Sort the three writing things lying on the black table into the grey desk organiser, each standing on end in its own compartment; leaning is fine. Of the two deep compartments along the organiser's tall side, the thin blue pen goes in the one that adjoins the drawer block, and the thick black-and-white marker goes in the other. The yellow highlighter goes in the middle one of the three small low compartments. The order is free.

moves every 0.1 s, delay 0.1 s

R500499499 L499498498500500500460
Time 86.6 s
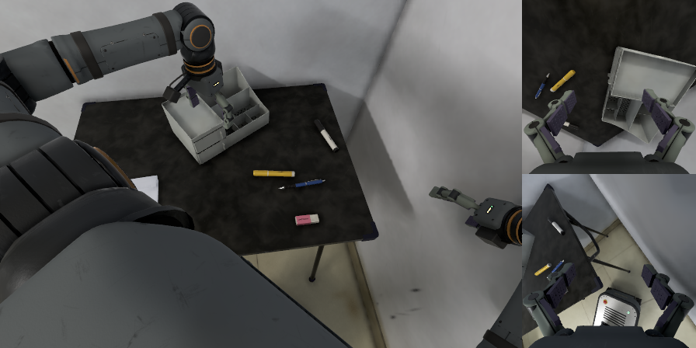C558 R607638314488579561580543459106e565618218 L468627372500600500422500562106e406561320

L503500499501498499460
L510502500502495498460
L520506502503491496460
L529509503504488496460
L536512505504485496467
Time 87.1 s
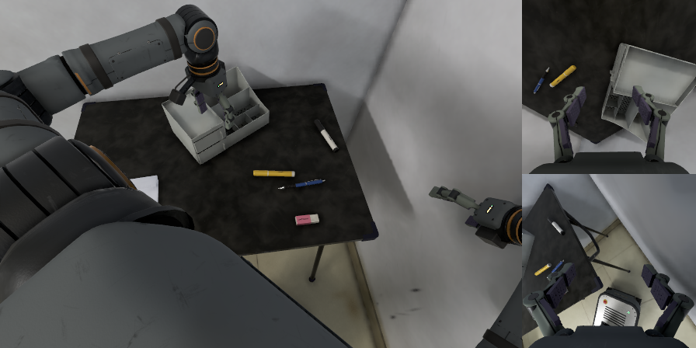C558 R607638314488579561581543459106e566618218 L471628373502600501418501558072e407568319

L542513506504483496500
L549514508504481497500
L554514509504480497500
L560514510504478498500
L564514510504477498500
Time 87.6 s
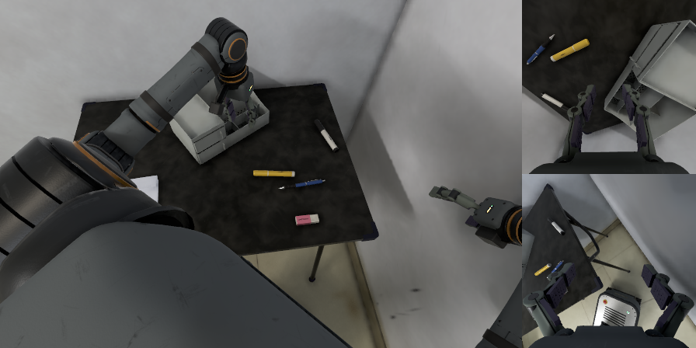C558 R607638314489579560581543459106e565618218 L491634377507599508406504534047e435601315

L567514509504476499500
L568513508504477500500
L569513508505478501500
L569512507505479502500
L569511506505479503500
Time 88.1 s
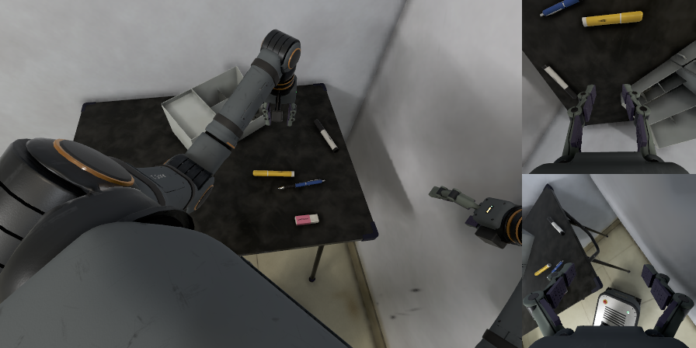C559 R608637308488579560581543459106e567616212 L519639375503599513400503503046e471608305

L569511505505478503500
L569510503506477503500
L567509501507477503500
L560507499507479502500
L551505496507482501500
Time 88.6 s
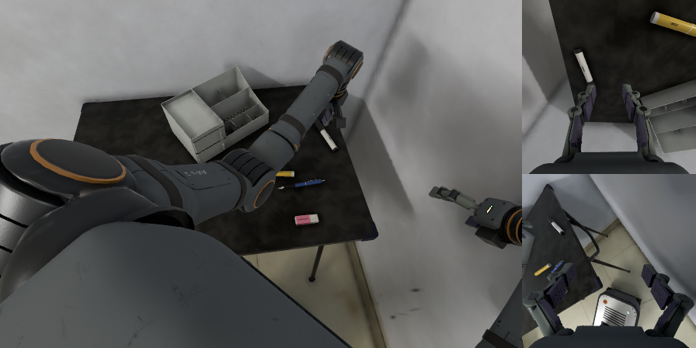C559 R608637308488579561581543459106e567616212 L546643377493598519404499472047e498598304

L538503495506487500500
L527501494504492500500
L516500495503496500500
L509500496
hold
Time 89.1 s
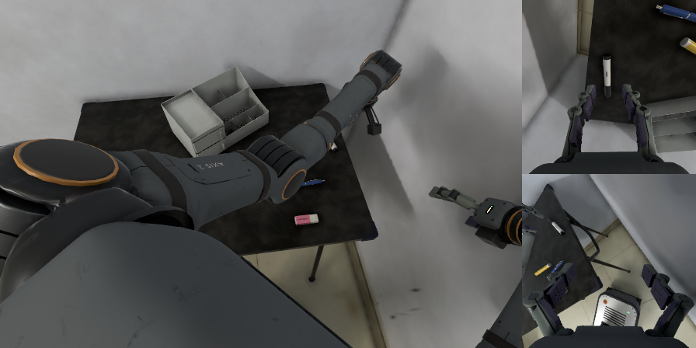C559 R608637308488579561581543459106e567616212 L557644375489597523408499461047e506591303

hold
hold
L499499499
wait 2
L498498498
L498497498
R499499499
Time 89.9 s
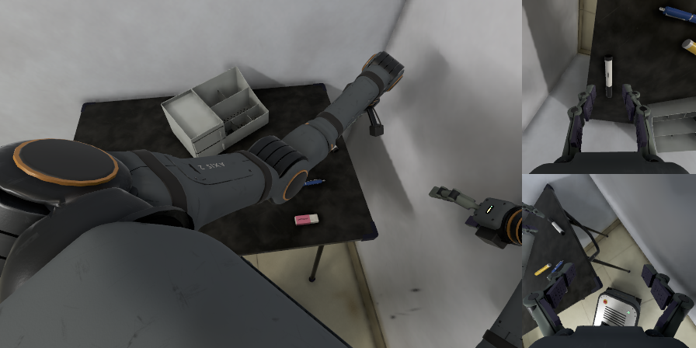C559 R608637308488579561581543460106e567616212 L558644375490597524408500461047e506591303

hold
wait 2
R499502499 L499502499
R499509499e501508501 L499509499e501506502
R499518499e501517501 L499518499e501515502
R499526500e501525501 L499526499e501523502
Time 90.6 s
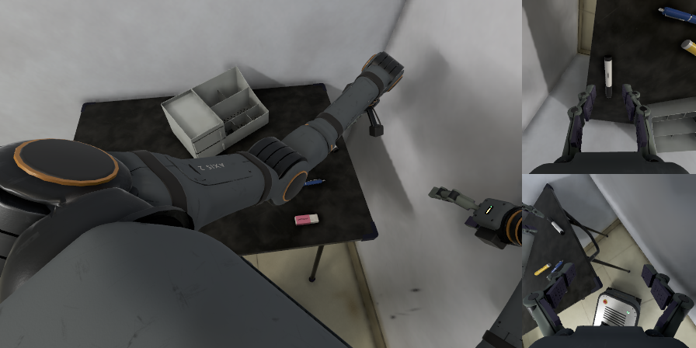C559 R608638308488579561581543460106e567617212 L558645375490597524408500461046e506592303

R500529500e501528501 L499529500e501526502
R500527500e501528502 L499527500e501526502
R499519499e502524502 L499519500e501523502
R499510499 L499510499
hold
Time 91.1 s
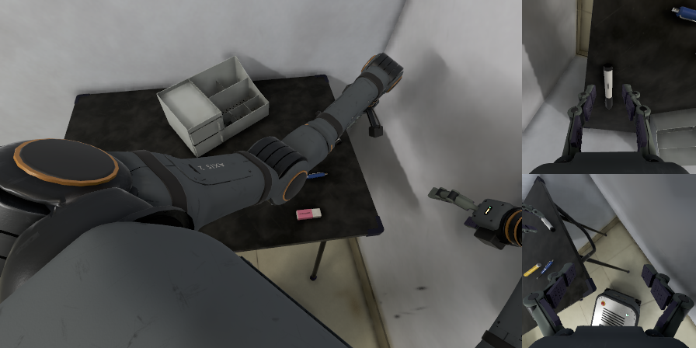C560 R607643311488579561580543459106e565621215 L556650378490597524408500461047e505596306

hold
hold
L499508500
L499517500
L498523501
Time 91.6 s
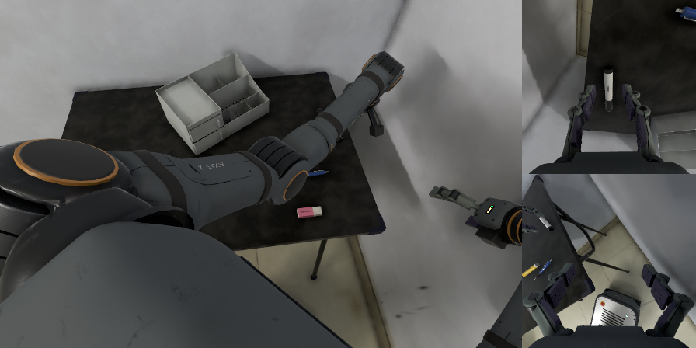C559 R603638315489579561580543458106e560617220 L554646383490597524407500462046e501592312

L498522501
L498516501
L499510500
L499505500
hold
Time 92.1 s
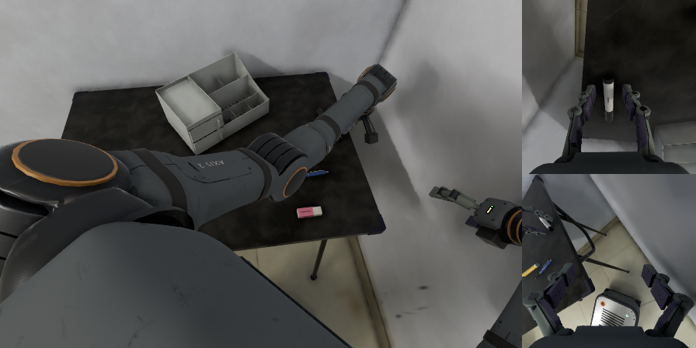C559 R603638315489579561580543458106e560617220 L554653384490597524408500462047e501591313

hold
L499499499500500500460
L499499499500500500460
L499499499500500500460
L499498499501500500460
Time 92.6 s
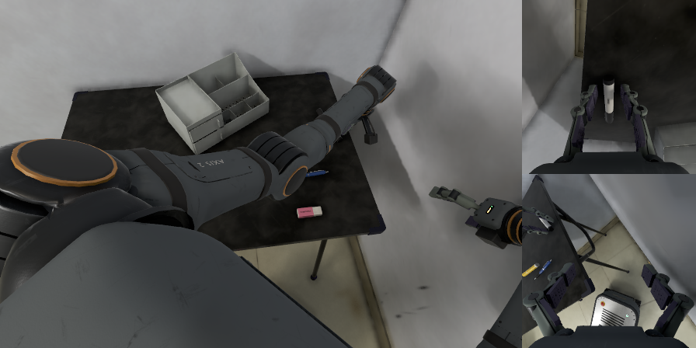C559 R603638315489579561580543458106e560617220 L554654384490597524408500462035e501591314

hold
hold
hold
hold
hold
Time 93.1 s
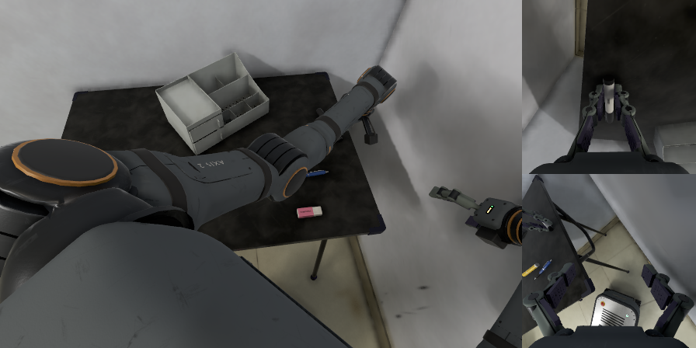C559 R603638315489579561580543458106e560617220 L554653384490596524408500462015e501591313

hold
L496494503499504502500
L494489508498509505500
L488485512497514509500
L484484512497517512500
L479485510497519515500
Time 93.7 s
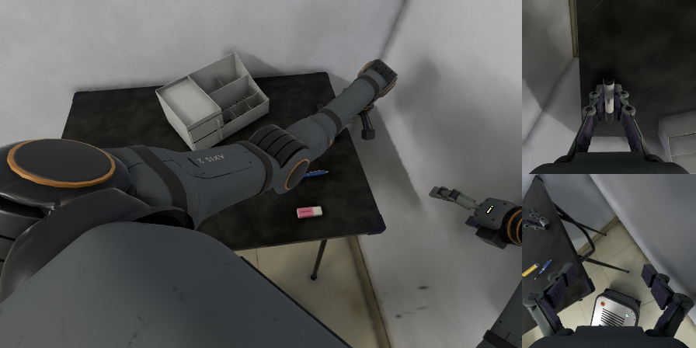C559 R603638315489579561580543458106e560617220 L552651387486596524404493471015e502589315

L477486508497520516500
L475486508496520516500
L474486508495520516500
L473486508494520517500
L473485508494520517500
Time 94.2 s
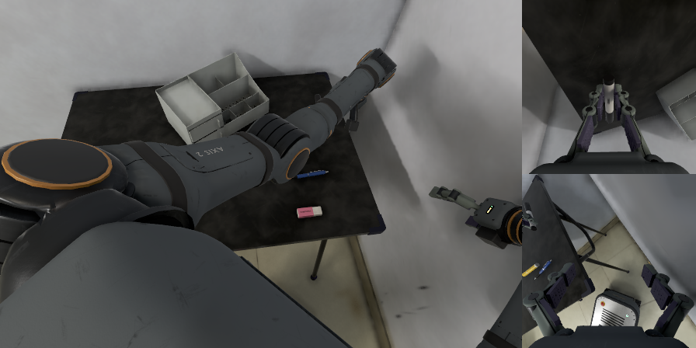C559 R603638315489579561580543458106e560617220 L543646391473593524404472499015e502586318

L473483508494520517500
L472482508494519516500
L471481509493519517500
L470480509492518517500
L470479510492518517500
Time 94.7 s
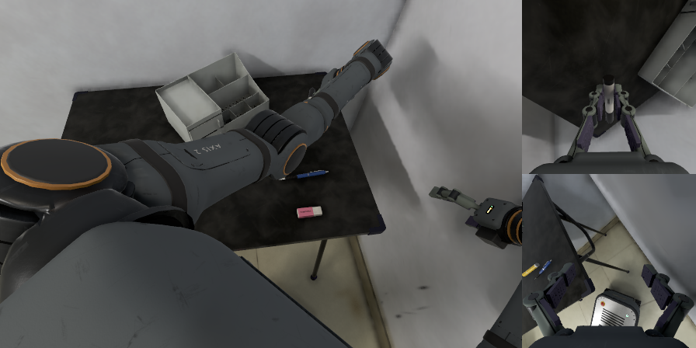C559 R603638315489579561580543458106e560617220 L533640395459588526416453527015e501585320

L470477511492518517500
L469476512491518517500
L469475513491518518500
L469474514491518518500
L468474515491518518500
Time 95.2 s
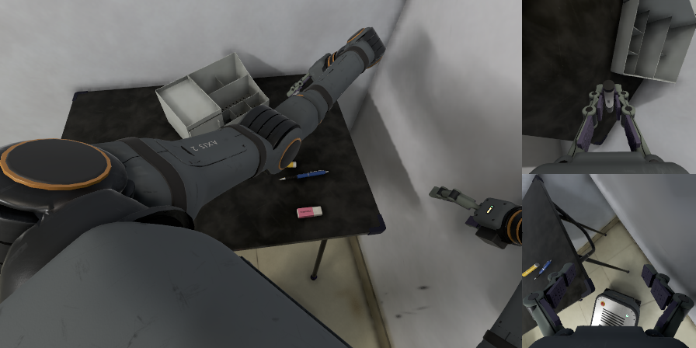C559 R603638315489579561580543458106e560617220 L521631400446580528439440552015e499585322

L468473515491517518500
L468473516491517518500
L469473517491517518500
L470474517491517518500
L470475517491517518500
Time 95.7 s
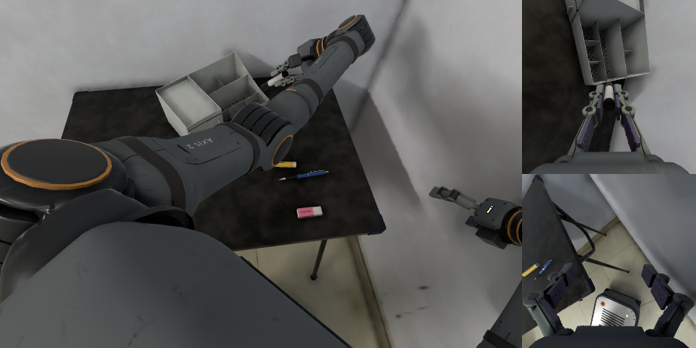C559 R603638315489579561580543458106e561617220 L509621407436569533469437571015e496585324

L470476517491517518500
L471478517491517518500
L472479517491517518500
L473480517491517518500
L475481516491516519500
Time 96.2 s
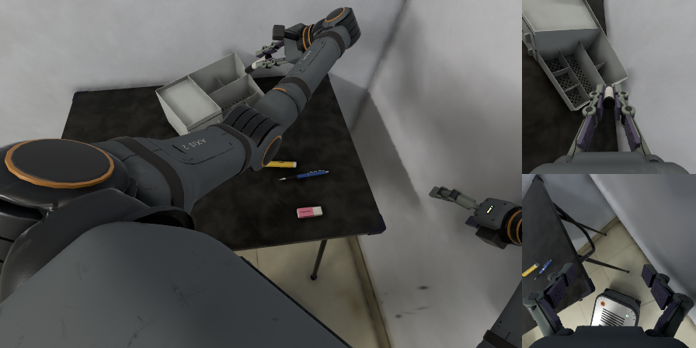C559 R603638315489579561580543458106e561617220 L498612415429557541502443582015e491588326

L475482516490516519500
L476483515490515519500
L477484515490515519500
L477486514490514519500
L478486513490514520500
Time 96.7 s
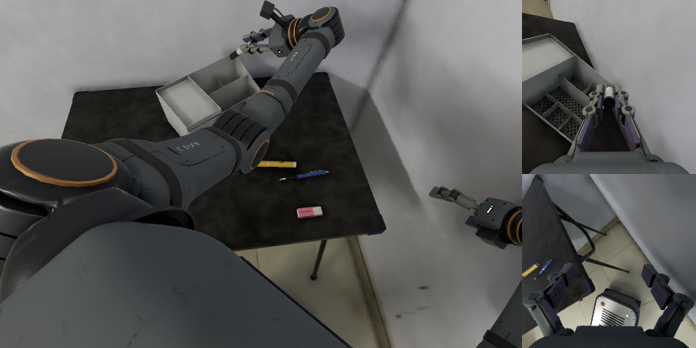C559 R603638315489579561580543458106e561617220 L489606422426544550533459585015e486591326

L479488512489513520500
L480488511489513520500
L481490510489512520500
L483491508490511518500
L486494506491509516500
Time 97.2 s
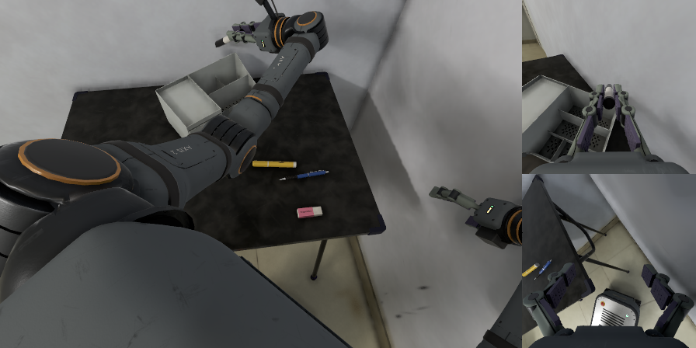C559 R603638315489579561580543458106e561617220 L481602427425532558556484581015e481594326

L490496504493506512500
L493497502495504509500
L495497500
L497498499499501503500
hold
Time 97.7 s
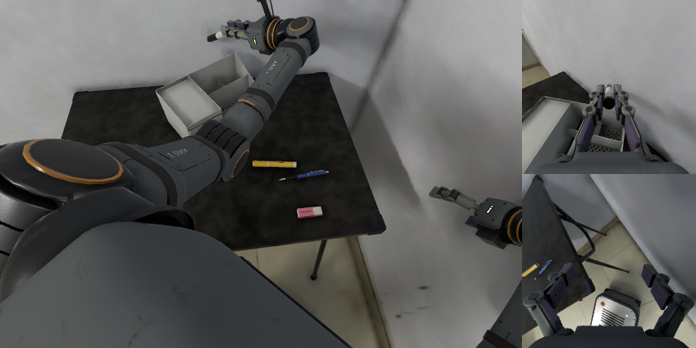C559 R603638315489579561580543458106e561617220 L478601429425526561563500578015e477597325

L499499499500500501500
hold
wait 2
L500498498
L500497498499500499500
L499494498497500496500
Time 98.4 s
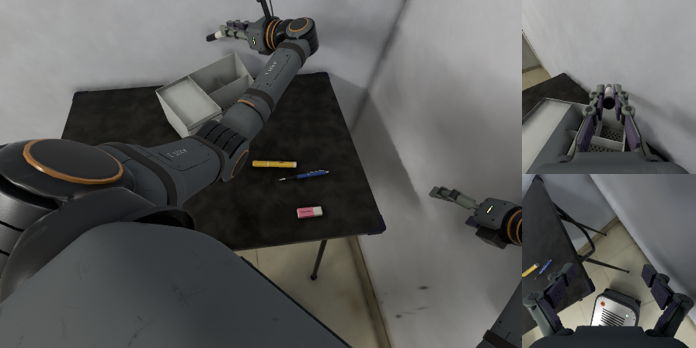C559 R603638315489579561580543458106e561617220 L477601429425525561563500578015e477597325

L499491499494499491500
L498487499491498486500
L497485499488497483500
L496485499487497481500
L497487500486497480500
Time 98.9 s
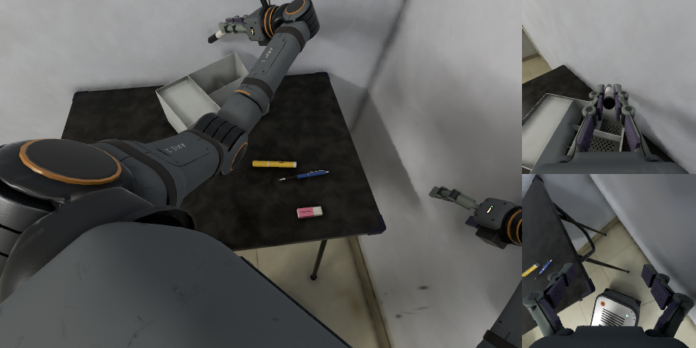C559 R603638315489579561580543458106e561617220 L477597429429542556562499579015e476592330

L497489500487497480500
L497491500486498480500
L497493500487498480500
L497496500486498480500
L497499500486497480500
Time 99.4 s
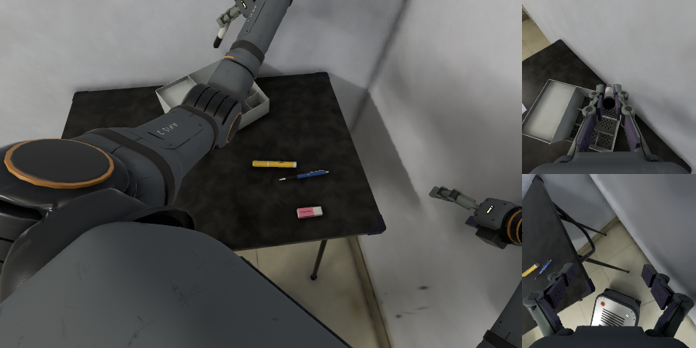C559 R603638315489579561580543458106e561617220 L476594429440567544559499581015e474584336

L497501500486497480500
L498504499487497480500
L499506499487498480500
L499508498489498482500
L500508498490498484500
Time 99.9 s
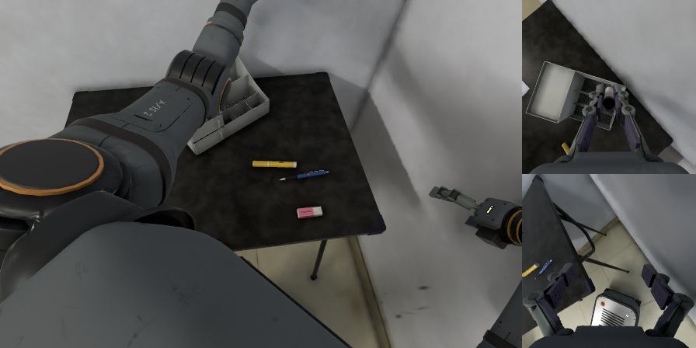C559 R603638315489579561580543458106e561617220 L475595430460587527555500583015e470573342

L500507498493498488500
L501505498495499491500
L500503498497500495500
L500501497498500497500
hold
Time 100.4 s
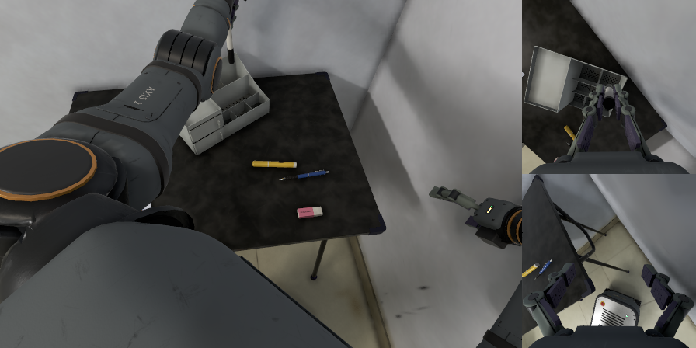C559 R603638315489579561580543458106e561617220 L475599430474595517554500584015e468567345

hold
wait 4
L501498497
hold
hold
hold
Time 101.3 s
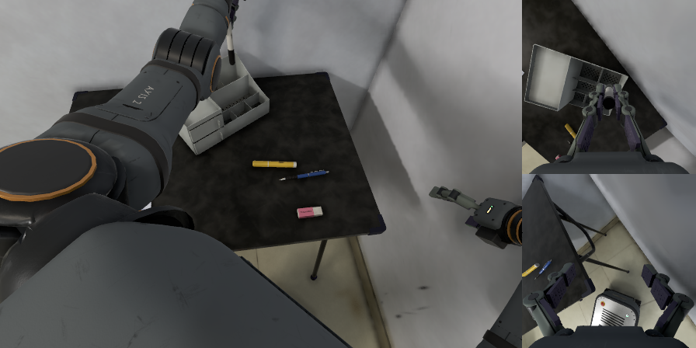C559 R603638315489579561580543458106e561617220 L476599429475596516554500584015e468566345

L500499498
hold
L500501498
L500512498
L500527498
L500545498
L500556498501499500500
L500558498
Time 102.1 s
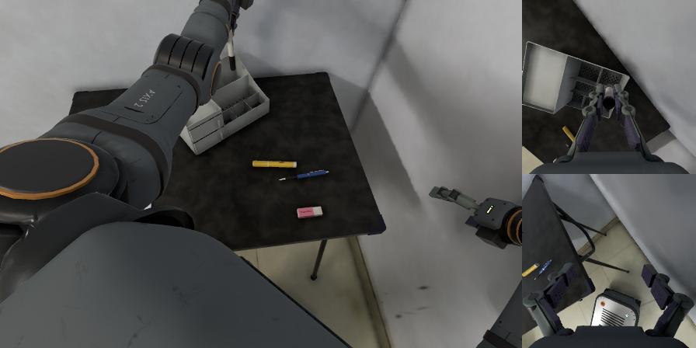C559 R603638315489579561580543458106e561617220 L476606430475596515554500584015e467569344

L500553497
L500541497
L500530497
L500518498
L500510498
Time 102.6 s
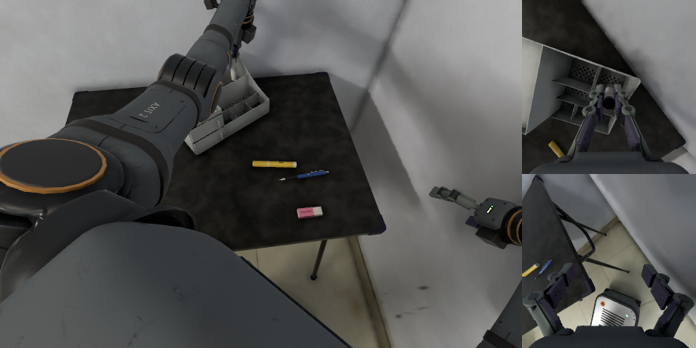C559 R603638315489579561580543458106e561617220 L476626429475596516553500585015e467576342

hold
L500500498500500500520
hold
hold
hold
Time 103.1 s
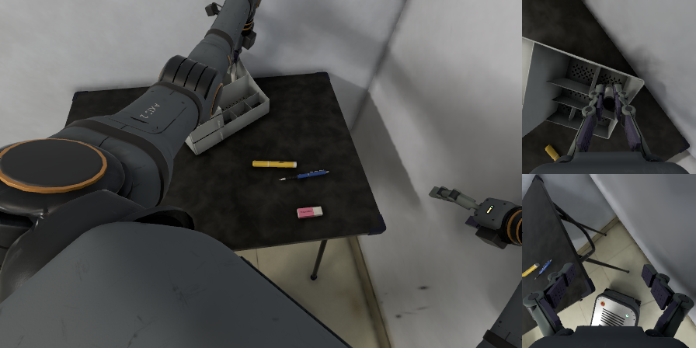C559 R603638315489579561580543458106e561617220 L476629429475596516553500585024e467576342

hold
hold
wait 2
L506491494
L513484489
L523476479502499499500
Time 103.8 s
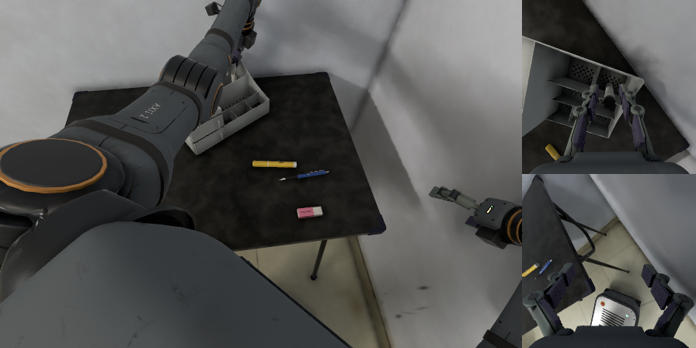C559 R603638315489579561580543458106e561617220 L476628429475596516553500585035e467576342

L530474470503498496500
L532480461505495491500
L530487456506493486511
L526496450506491482500
L523502446506491479500
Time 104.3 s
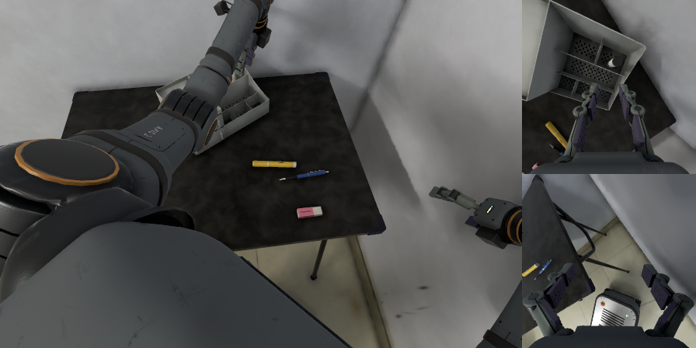C559 R603638315489579561580543458106e561617220 L487620417484596521548489587036e463588336

L521509440503491477500
L518513436501491476500
L515518432496490476500
L512521430493490477500
L510525429489491478500
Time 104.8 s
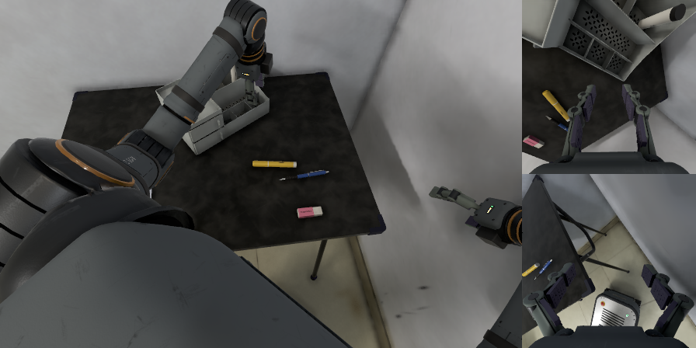C559 R603638315489579561580543458106e561617220 L495625393510596525530473591046e442601324

L507527429486491479500
L505529431483491480500
L502530435482491482500
L500528446482492485500
L499525458484493488500
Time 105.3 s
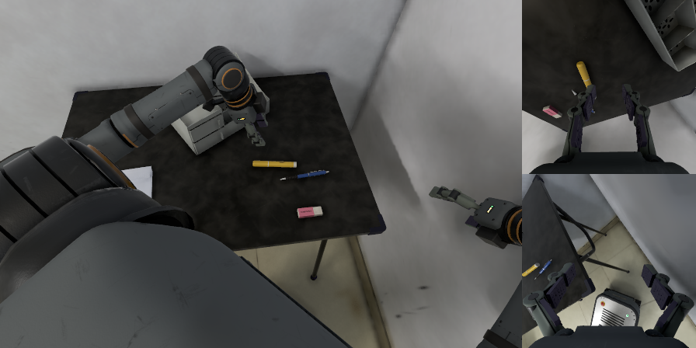C558 R608638316488579561580543459106e567617221 L500638365534594509510487599046e415592312

L499520472487494491500
L499515483491496494500
L498509491494497496500
L498505495
L499502497498499499500
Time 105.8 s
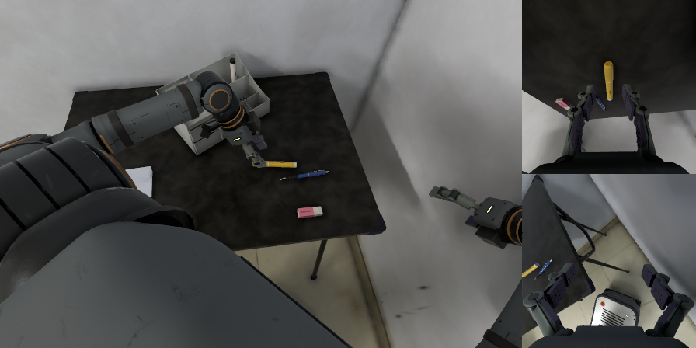C558 R608638316488579561580543459106e567617221 L500644358541591500503499600046e410587310

L500501498
hold
hold
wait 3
L499498499
L499499500
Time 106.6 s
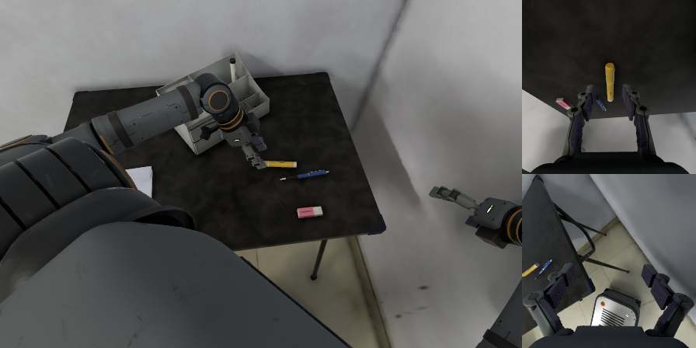C558 R608638316488579561580543459106e567617221 L500645357542591499503500600046e410588310

hold
hold
hold
L501507500
L502516500
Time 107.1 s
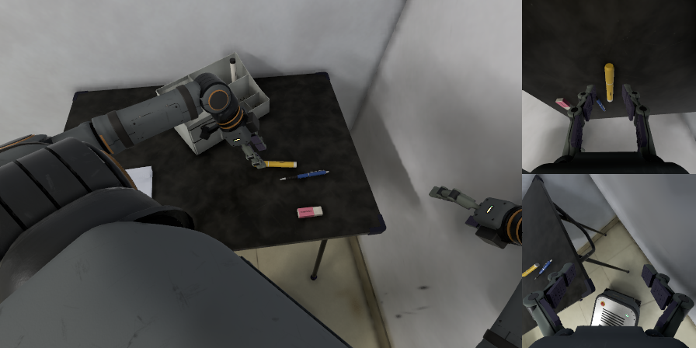C558 R608638316488579561580543459106e567617221 L500645358542591499503500600046e410588310

L503522500
L503522500500501500500
L502516500
L502511499
hold
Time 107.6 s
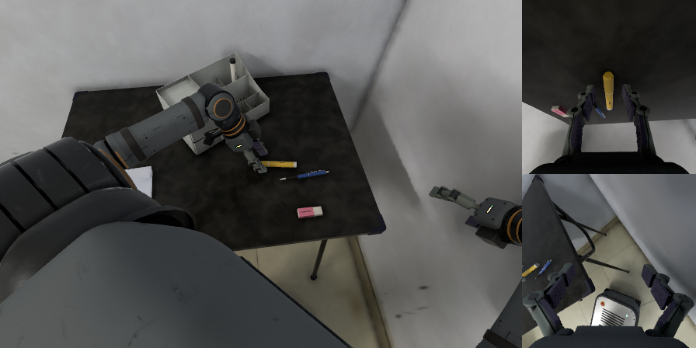C558 R608638316488579561580543459106e567617221 L501653358542591498504500600046e416598305

hold
hold
L500499499500500500460
L499499499500500500460
L499499499500500500460
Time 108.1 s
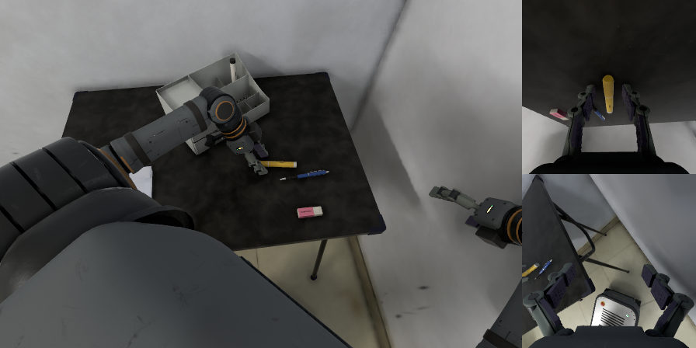C558 R608638316488579561580543459106e567617221 L501654358542591498504500600046e417599305

hold
L500498499500500500463
hold
hold
L500499499
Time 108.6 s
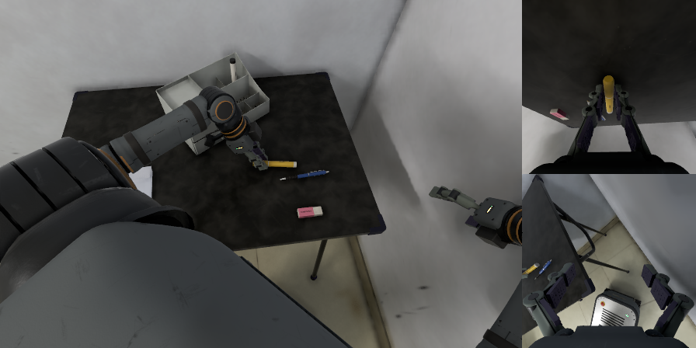C558 R608638316488579561580543459106e567617221 L501654358542591498504500600016e417599305

hold
hold
L498489503502499503500
L497479506504499507500
L494470510509499512500
L491468511513500516500
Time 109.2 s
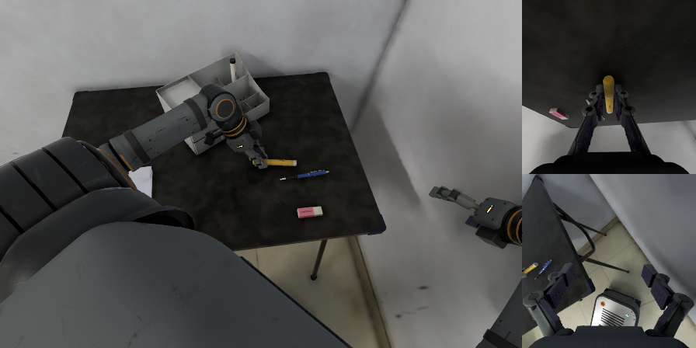C558 R608638316488579561580543459106e567617221 L501652359540592500503499600015e417598306

L489468514516502518500
L487470516518503518500
L488472520519504518500
L488474522519505518500
L490474523519506519500
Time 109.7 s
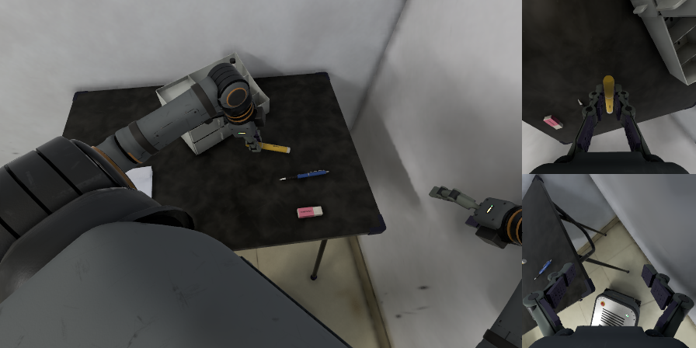C559 R603638316489579561580543458106e561617220 L493640366519596518510480597015e416599310

L491474523518506520500
L494474521516506522500
L496474519514506523500
L499475516511506525500
L502476513509505526500
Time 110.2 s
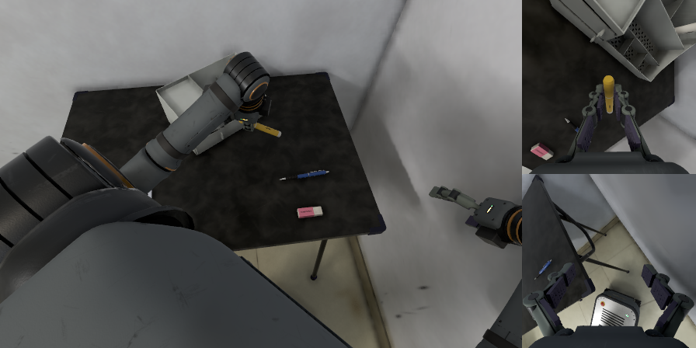C558 R608638316488579561580543459106e567617221 L494630375497592540524462589015e437610306

L503477512508504526500
L501477513508502526500
L498478516509500526500
L494479519509498526500
L492482523508497527500
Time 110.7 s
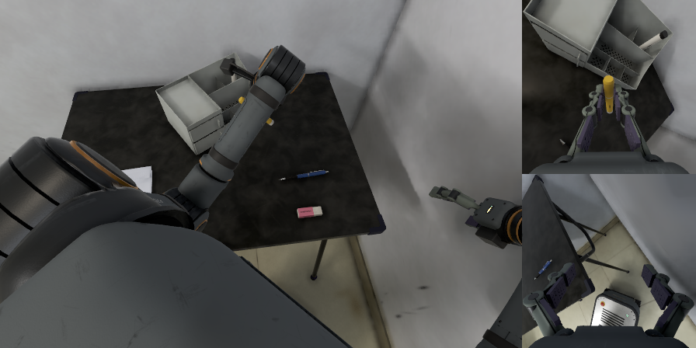C559 R603638315489579561580543458106e561617220 L490621382470581551542463583015e459616302

L491485526507496527500
L490489529505496527500
L491493529502496527500
L491496529498497526500
L493499526495497525500
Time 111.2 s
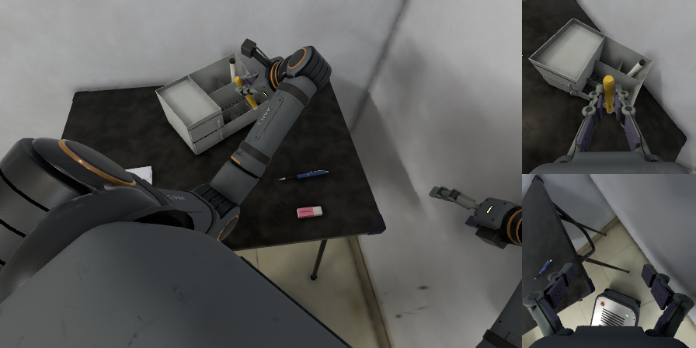C559 R603638315489579561580543458106e561617220 L487615393439558554549475583015e474612305

L495501521492497521500
L497502514492497518500
L500502508493498513500
L501501503495499509500
L501500500497499505500
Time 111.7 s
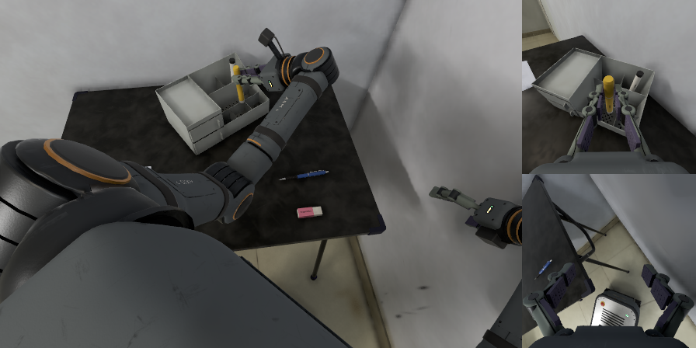C559 R603638315489579561580543458106e561617220 L485616400424545547550494587015e479608311

L501499499498499503500
hold
hold
hold
hold
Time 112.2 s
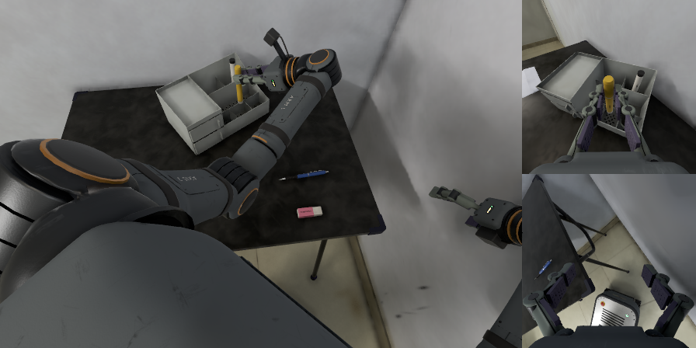C559 R603638315489579561580543458106e561617220 L486616401421542544549499587015e481606312

L500511498
L500523498499500500500
L500535498
L500538498499500499500
L500534498
L500527498
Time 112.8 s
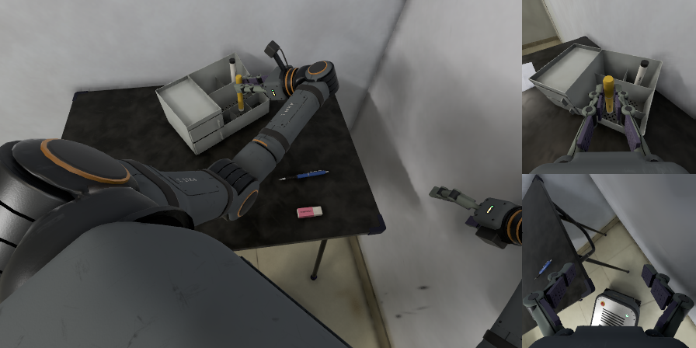C559 R603638315489579561580543458106e561617220 L486626400421542544549500587015e481607311

L500517498
L500510499
hold
L499501499500500500518
hold
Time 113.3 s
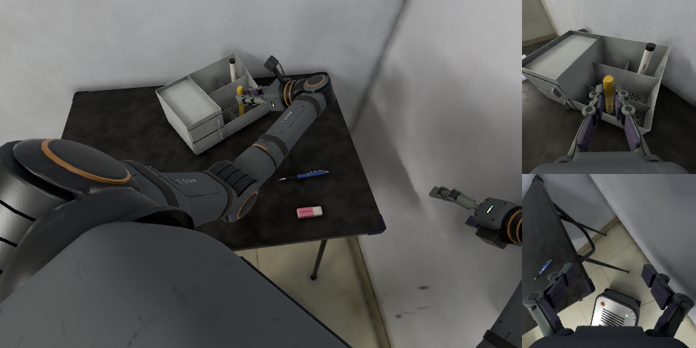C559 R603638315489579561580543458106e561617220 L486633400421543544549500587015e481607311

hold
hold
hold
hold
hold
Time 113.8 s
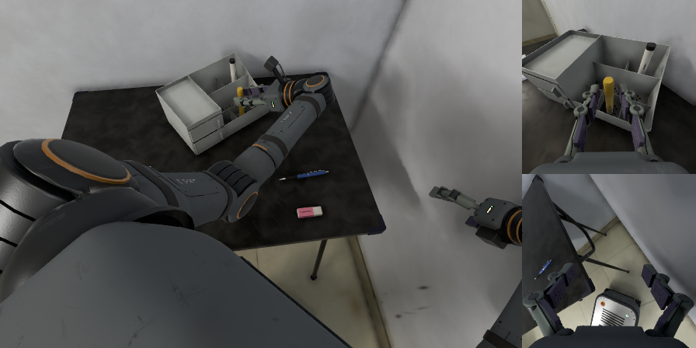C559 R603638315489579561580543458106e561617220 L486633400421543544549500587034e481607311

hold
L507499497499499496500
L514500494499497492500
L519501488499495485500
L519503483499494481500
L517505479499494478500
L515506477499494477500
